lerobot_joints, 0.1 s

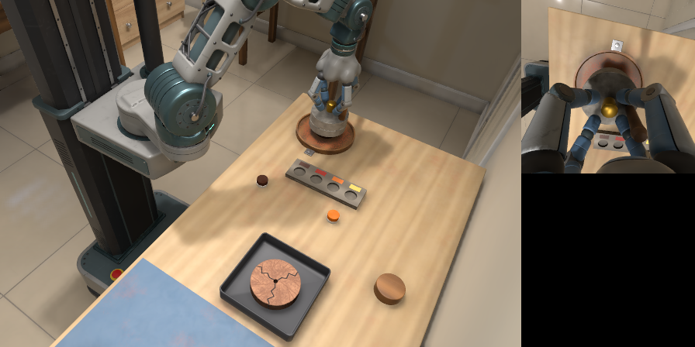R joints 19 -82 29 92 0 58 99, 408 325 113, 0 0 -100, 81 -59 0, 40, tips 0 -29 157, 30 0 157, 0 30 157, -30 0 157. Torso joints 571. Base. Camera 671 -549 791, -32 60 -74, 86 51 5
{"j1.pos": 18.9, "j2.pos": -82.3, "j3.pos": 29.4, "j4.pos": 91.9, "j5.pos": 0.2, "j6.pos": 58.4, "j7.pos": 99.4, "grip.pos": 25, "thumb_x.pos": 0.0, "thumb_y.pos": -29.3, "thumb_z.pos": 156.8, "index_x.pos": 29.9, "index_y.pos": 0.0, "index_z.pos": 157.4, "middle_x.pos": 0.0, "middle_y.pos": 30.0, "middle_z.pos": 157.3, "ring_x.pos": -29.9, "ring_y.pos": 0.0, "ring_z.pos": 157.2, "t1.pos": 571.1, "forward.pos": 0.0, "left.pos": 0.0, "turn_left.pos": 0.0}

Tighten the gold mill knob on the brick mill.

{"j1.pos": 18.6, "j2.pos": -81.8, "j3.pos": 29.5, "j4.pos": 91.8, "j5.pos": 0.0, "j6.pos": 58.4, "j7.pos": 70.9, "grip.pos": 25, "thumb_x.pos": 0.0, "thumb_y.pos": -29.3, "thumb_z.pos": 157.7, "index_x.pos": 29.7, "index_y.pos": 0.0, "index_z.pos": 157.5, "middle_x.pos": 0.0, "middle_y.pos": 29.9, "middle_z.pos": 156.9, "ring_x.pos": -30.2, "ring_y.pos": 0.0, "ring_z.pos": 156.4, "t1.pos": 571.1, "forward.pos": 0.0, "left.pos": 0.0, "turn_left.pos": 0.0}
